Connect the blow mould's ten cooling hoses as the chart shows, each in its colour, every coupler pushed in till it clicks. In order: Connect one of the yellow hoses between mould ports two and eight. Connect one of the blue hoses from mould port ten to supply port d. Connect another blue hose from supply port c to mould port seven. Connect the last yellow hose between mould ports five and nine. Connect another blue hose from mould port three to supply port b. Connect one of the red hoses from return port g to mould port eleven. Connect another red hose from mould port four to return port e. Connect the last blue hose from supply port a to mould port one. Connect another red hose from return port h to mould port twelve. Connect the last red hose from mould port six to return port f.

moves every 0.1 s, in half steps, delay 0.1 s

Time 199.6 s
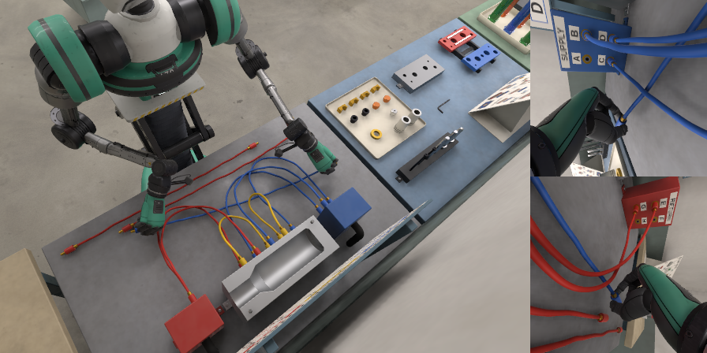C562 R429751331438574476536500407005t515532624i516559625m506544567r490540559l479539553e372720400 L584751397561574528458500591005t515469625i516441626m507456567r490460559l479460553e511714484

R479480516517482511500m500500497 L444480588516490508500t501485495i502514495r500499498l500499499
R479484518525484513500 L444486588525488513500t502483494i503516494m500499498l500499499
R479488518528486517500m500501498r499501499l500501499 L445490586530486517500t501482494i503518493
R480490518529488519500 L445490586532486518500r499499499
R480490518531488520500 L443490585534486519500r499498499
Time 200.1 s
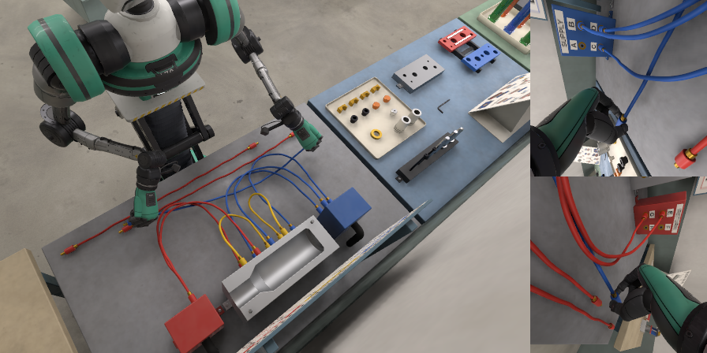C562 R424746336435572477550519415005t516532624i516559625m506544563r490541557l479541552e365718399 L569746420551574544452483586005t516468624i516441626m507455563r490459556l478459551e506711498

R482488519532488518500r500502499 L444490584534486519500
R489486517528484517500 L453490574530492517500
R500484513522480515500 L466486558527500514500
R518482509514474509500 L488482532518514509500
R535478504507470505500 L508478507511524506500
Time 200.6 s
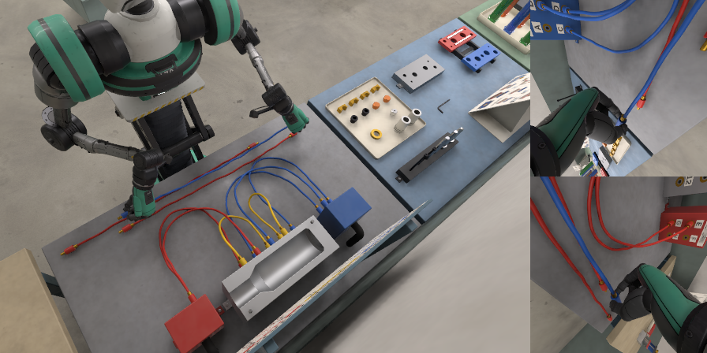C562 R420743340426565484555547431005t516532624i516559625m506545563r490543556l478541551e367718396 L556743440537566565451455574005t516468624i516441626m507455563r490457556l478458551e503707506

R544474501504466501500 L522474493506532502500t500486495i503516494
R548472498502462501500 L529472485502536501500t500491498i502511497
R550472497501462498500 L530472483498538499500t500492498i502510497
R550472497500462496500 L528472481496538500500
R556474497499466491500 L528472476491536501500t500492498i501509497
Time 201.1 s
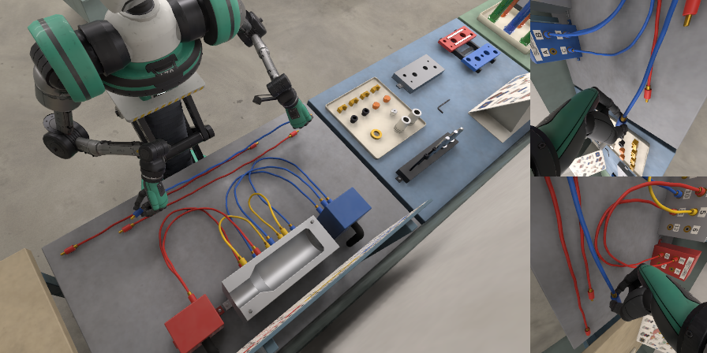C562 R431736340432564464573550453005t516532624i516559625m506545563r490543556l478541551e371719389 L561736438553564555474450583006t515468624i516440626m507455563r490457556l478458551e508701511

R563474498499468487500 L529474472487534501500t500491498i501510497
R572474495497470480500 L530474466480530501500
R577476494496472475500 L531474462475528504500t500489497i502511496
R577476494495472473500 L532474461473528503500t500487496i502513495
R577476494496472471500 L532474461473528503500t501485495i503515494
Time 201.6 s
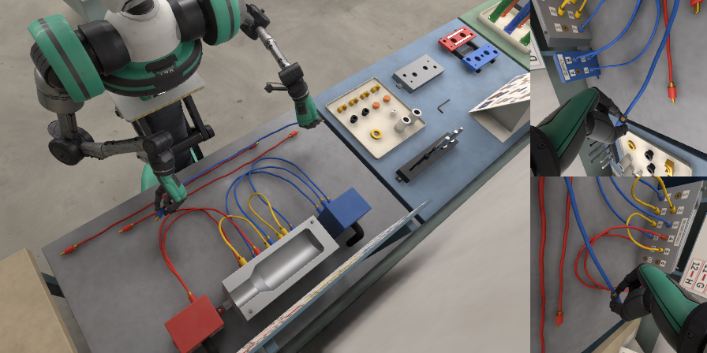C562 R450729338455571445589538475005t516532624i516559625m506545563r490543556l478541551e376719384 L570729429565571528501463593006t515468625i516440626m507455563r490457556l478458551e510697514

R577474494496472471500 L530476460473528505500t501484495i503517494
R577476494497472473500 L532476459473528505500t501482494i503518493
R577478492497472473500 L532476459473528503500
R579478493498472471500 L532476461473528503500
R582482496496472475500 L525480456477528504500
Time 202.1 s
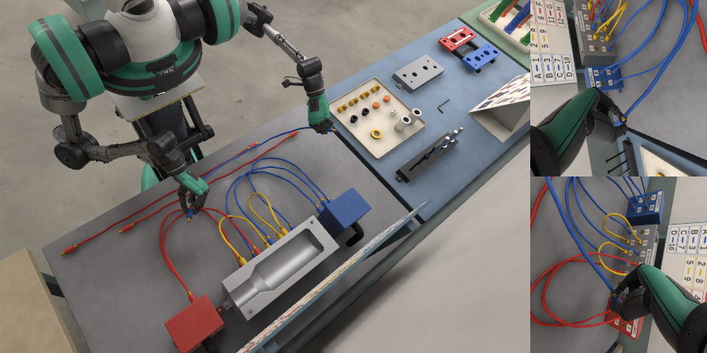C562 R471723337488575435599515499005t516532624i516559625m506545563r490543556l478541551e381719381 L578723417565576494526486596005t515468624i516441625m507455563r490457556l478458551e514694514

R587488502497472480500 L516486451482528504500
R595498509499472487500 L503496441489528502500t502485495i503516494
R601506514500474494500 L492504435494526500500t502484495i503517494
R604510517501474496500 L486508433498526499500t502483494i503518493
R606510520501472498500e568482461 L484508432500526500500
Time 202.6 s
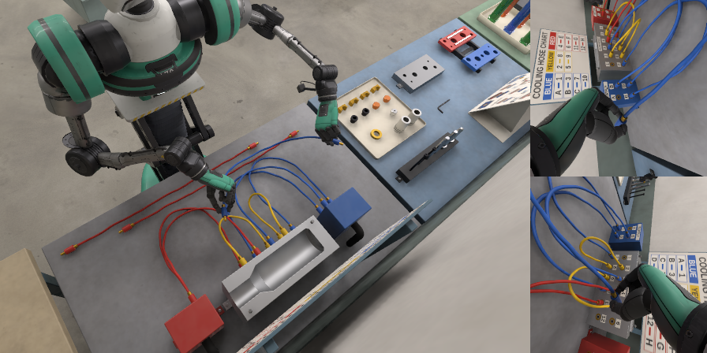C562 R496721338515574434597501523005t515532624i516559625m506545563r490543556l478541551e392719375 L581721402559574468549500587005t515468624i516441626m507455563r490457556l478458551e524692508

R607510522501472498500e566472448 L483508432500526500500
R606510520503474499500e565460434 L481510431500528500500
R604514517503474499500e565446428 L485514431499528502500
R603518510503474499500e563438434 L490520430499526502500
R593528496503474499500e563448457 L499532434500524500500
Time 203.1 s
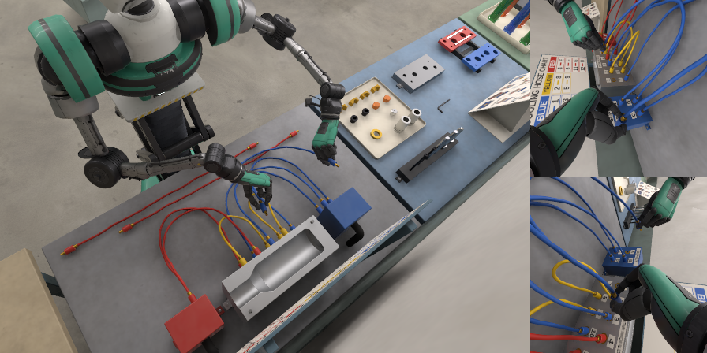C562 R525723344530574440589501545005t515532624i516559625m506545563r490543556l478541551e410710362 L577723384549574455568500573005t515468624i516441625m507455563r490457556l478458551e533692495

R580538485503478499500e558462481 L508544437500522500500
R561542478501484498500 L512548449500516500500
R542538477501488498500 L515544461498510499500
R521530482 L510532478
R508518490 L506516489
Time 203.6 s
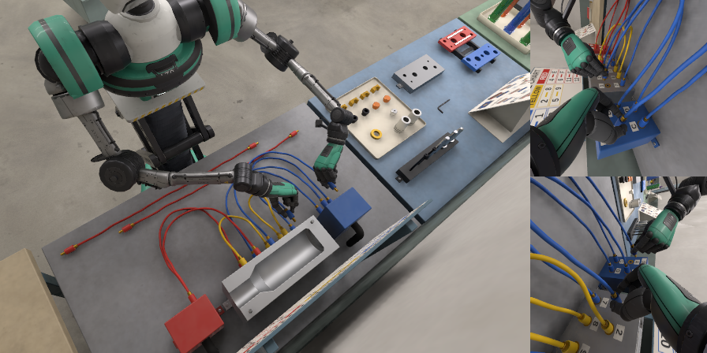C562 R545732341540574446580501560005t515532624i516559625m506545563r490543556l478541551e424700356 L579734368541574447580500561005t515468624i516441625m507455563r490457556l478458551e535698476

R501506496 L501506498500500500500t502485495i503515494
R500502500 Lt502491497i502510497
Lt501492498i501508498
L500498500
hold
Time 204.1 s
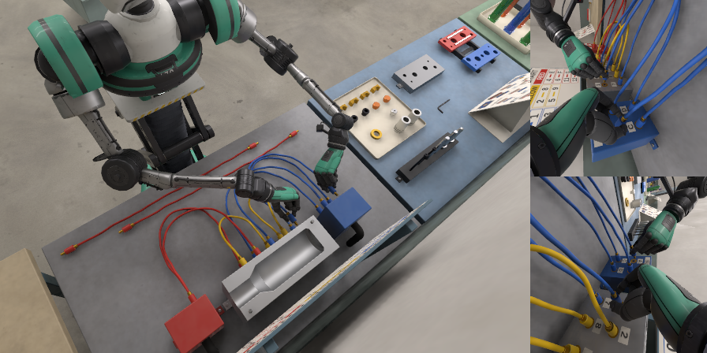C562 R546735340540574447580500560005t515532624i516559625m506545563r490543556l478541551e425700357 L580737367540574446580500560006t515469624i516441626m507455563r490457556l478458551e535699474

Lt502491498
R500498500 L500500500
R503498497503500503500 L501502496504500501500
R508498495505500504500 L503504491507498505500
R512498492505500504500 L507506486507498505500
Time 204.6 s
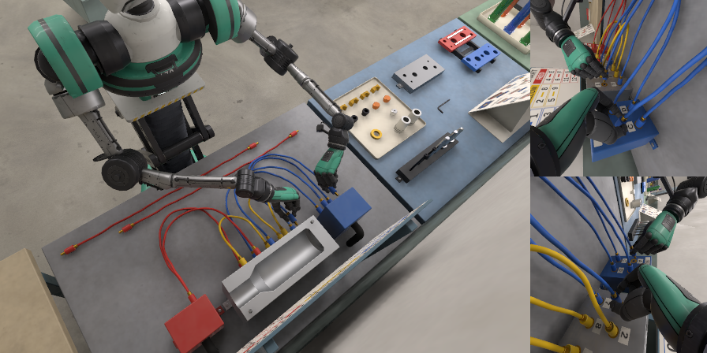C562 R546735340540575447580500560005t515532624i516559625m506545563r490543556l478541551e425700356 L580737367540575447580500560006t515469624i516441626m507455563r490457556l478458551e535699473

R510498489505500504500 L507504486505498504500
R510496489 L507500488
R505498491 L505494491
R503498492 L505492493
R502496494 L502490494500500500500i501510497
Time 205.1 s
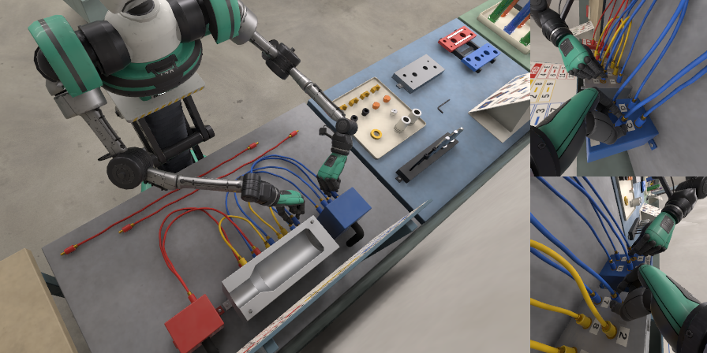C562 R549735338538578450580500561005t515532624i516559625m506545563r490543556l478541551e429697356 L582738364538578450579500561006t515469624i516440626m507455563r490457556l478458551e537698468

R502498494 Lt501489497i502511496
Lt501487496i502513495
Lt501485495i503514495
Lt501483494i503516494
Rt501521492i504480492 Lt501478492i503521492
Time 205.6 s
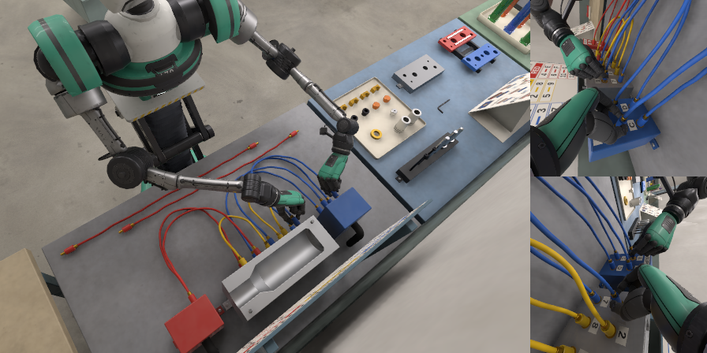C562 R549734337538578450579500561005t515532624i516559625m506545563r490543556l478541551e430696356 L582737363538578450579500561005t516468624i516441625m507455563r490457556l478458551e537697467

Rt503532486i506470485 L501498498t503468485i505531484r500500501
R502502494t503534484i506467483 L503498497t503465484i507533482
R503502491 L507496494i507534482
R504500482i506467482 L510496489r500500499
R505498476t504533484 L514498484i507534481
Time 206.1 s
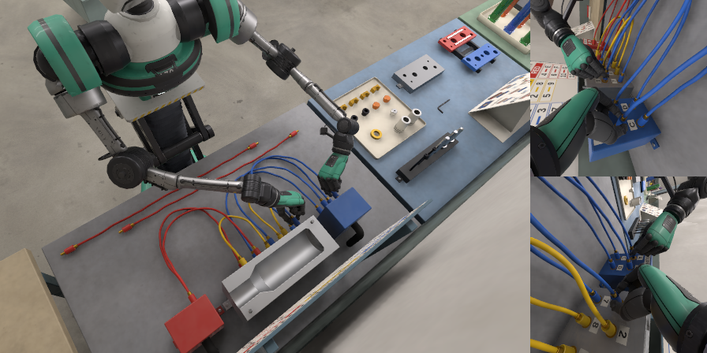C562 R549734337538578450579500561004t515533624i516559625m506545563r490543556l478541551e430696356 L582737363538578450579500561004t516467624i516441625m507455563r490457557l478458551e537697467

R505498474 L515498482
R505498468 L518496481
R508498462 L522496480
R508500462 L523496479
R509500465t502531485i506464481l500501500
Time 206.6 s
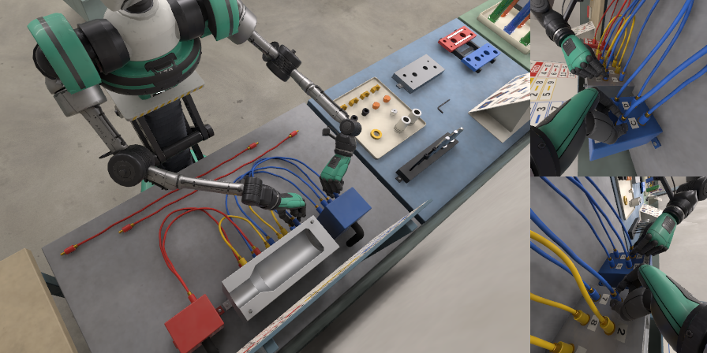C562 R549734335538578451579500562003t517535623i516561626m506545563r490543556l478541551e431694356 L583736362537578450580500560004t517467624i516441625m507455563r490457556l478458551e537696463

R508502467498502499500 L519496484
R507502470 L518496485
R503504486 L510498491
R501504496 L503500497
R502506505 L497502501
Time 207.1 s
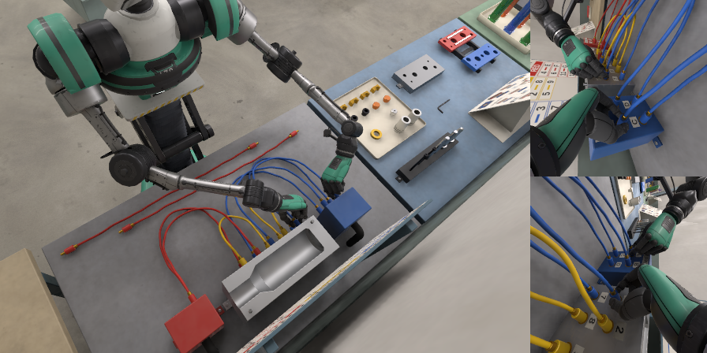C562 R550734334539578451579500562003t519536623i517561626m506545563r490544556l478542551e432694356 L584736361537578451580500560004t519467624i516441625m507455563r490457556l478458551e538696462

R500504511 L495502502
hold
R500502506 Lt502465483
hold
hold
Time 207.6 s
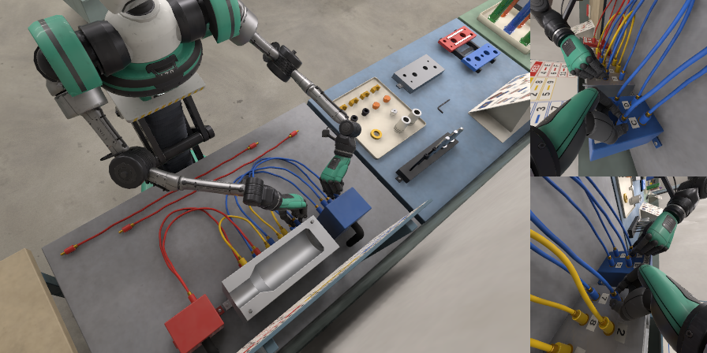C562 R550734335538578450579500561003t517535623i516560626m506545563r490544556l478542551e431695356 L583737361538578450579500561004t518467624i516441625m507455563r490457556l478458551e537697464

Rt501517494i503481493 L497500501t501482494i503519493
Rt501500500i501500500 Lt501500500i500501500
Rt500499500i500501500 Lt500501500i500499500
Rt500499500i500502500 Lt500501500i500499500
Rt500500499i499502500 Lt500501499i500498499
Rt501499499i499503500 Lt501502499i500498499
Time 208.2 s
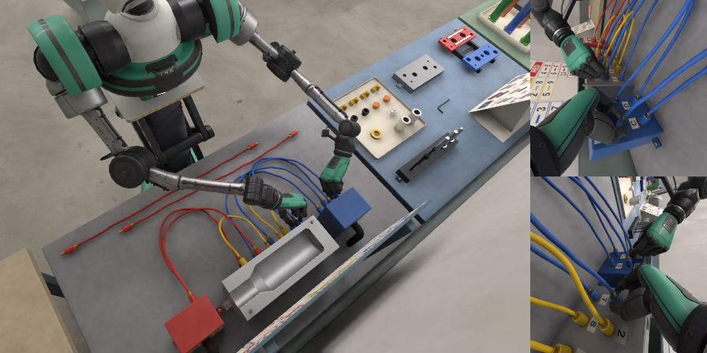C562 R550735336538578450579500561008t516531624i516562626m506545563r490544556l478542551e431695356 L583737361538578450579500561008t517470625i515439626m507455563r490457556l478458551e537697465

Rt500496500i499505500m500498503r500498503l501498502 Lt499505500i499493500m500502503r500501504l500500502
Rt500495501m500499504r500499503l500499503 Lm500501504l500501503
Rt499496501m500499508r500498506l501498505 Lt498502500i500496500m500501507r500502507l501503504
Rt499499501m500501505r500499504l500499503 Li500499500l501502505
R497496503m500500503 L497496503t499499500r500499503l500500503
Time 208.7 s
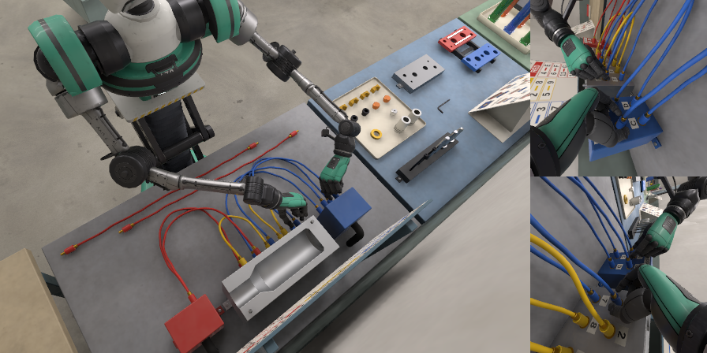C562 R550735336538578450579500561015t516526624i515568626m506544567r490542559l478541554e431695356 L583737361538578450579500561015t516475624i515432625m507456567r490459560l478460554e537697465

R493492508m500500502r500500502l500500502 L492490510m500500502r500500502l500500503
R483484517m500500502r500500502 L486482520m500500502r500500502
R473474528500502500500m500500502r500500502 L478476530500498500500
R457472531500508500500m500500502r500500502l500500502 L474474542500492500500m499500502l501500501
R438480524500516500500m500500502r500500502 L472478547500484500500m499500502r500501501
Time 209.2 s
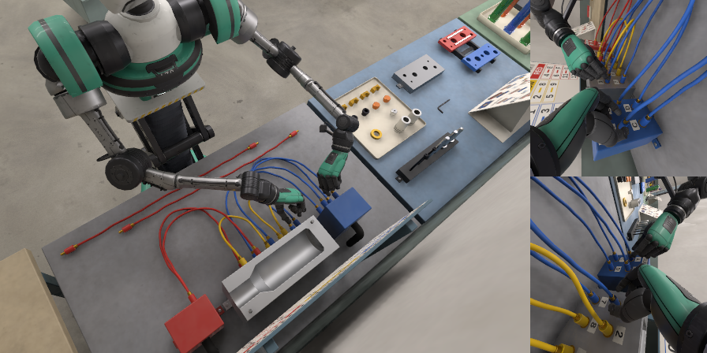C562 R547731339538578450580500561015t515526625i515568626m506544572r490541564l478540557e427697355 L581734365539578451579500562014t515474624i515432626m507456571r490459565l478461558e537697471

R420490513500526500500m500500502 L473484550500476500500m500500502
R407496504497532501500r500499501l501500501 L475492550501468498500m500500502l500500501
R398502499497536501500r500499501 L476498553501464498500
R397504496499538502500l501499501 L478498554500462500500
R397506496499540502500 L479500552498462499500
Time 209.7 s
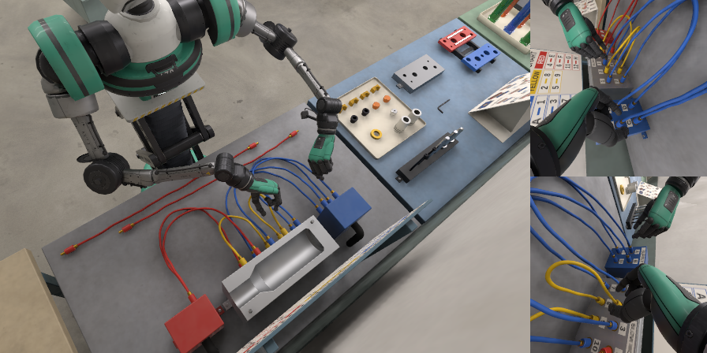C562 R525729342526577442591500541014t515526625i515568626m506543574r490540566l479540559e409707356 L574730379550577462562499578014t515474624i515432626m506457574r490460566l479461560e533695491

R399508497497538501500 L479502550499462497500
R400512495497538501500 L480508548501462498500e448526538
R402516494497538501500 L482514549501460498500
R404520494497540501500 L484518549501460498500
R406522495497540503500 L484520549501460498500
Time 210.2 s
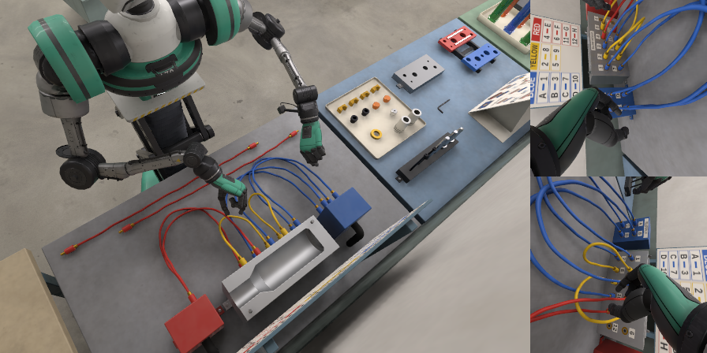C562 R498732340505577436600500508014t515526625i515568626m506543574r490540566l479539560e390713363 L569732393561576480532499595014t515474624i515432626m506457574r490460566l479461560e522698503

R406522495499538504500 L485520548501460498500
R406522495499538502500 L486520548501460498500
R404522494497538501500 L485520548501460498500
R404522494497538503500 L485522548501460498500
R407522493499540504500 L485522548501460498500
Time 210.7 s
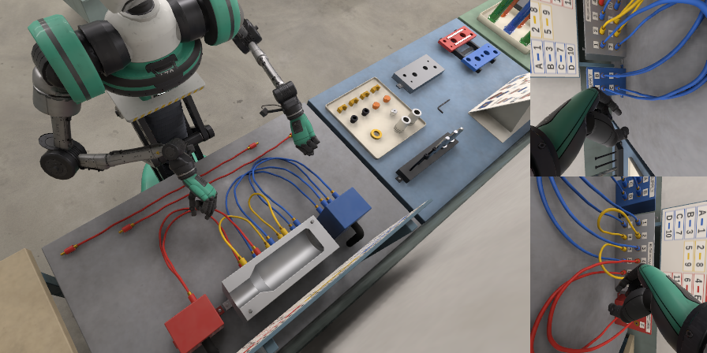C562 R473737339483576437597500474014t515526625i515568626m506543574r490540566l479539560e374715371 L565736407566576503497499600014t515474624i515432626m506457574r490460566l479461560e502708506

R407522493499540502500 L485524548500460500500
R407524493497538501500 L485524548502460501500
R405524492497538503500 L485524548503460499500
R405524492497536503500 L483524545501462498500
R409524492499534502500 L484526543500466500500e455500496
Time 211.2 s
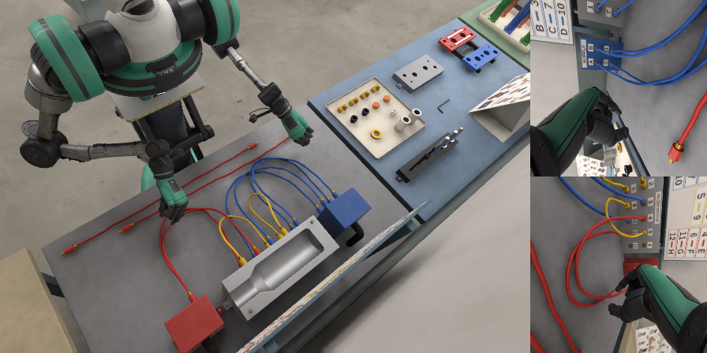C562 R447743337463575446582500443014t515526625i515568626m506543574r490540566l479539560e360712378 L561742420561575525462500593014t515474624i515432626m506457574r490460566l479461560e481713503

R415524492499528502500 L487528542502472501500e481492512
R423526495499524502500 L490530539503478499500e495488519
R429528497499520502500 L489530536500480500500e491490518
R433526497499518502500 L489528534500482500500
R444520496499514502500 L491524529500486500500
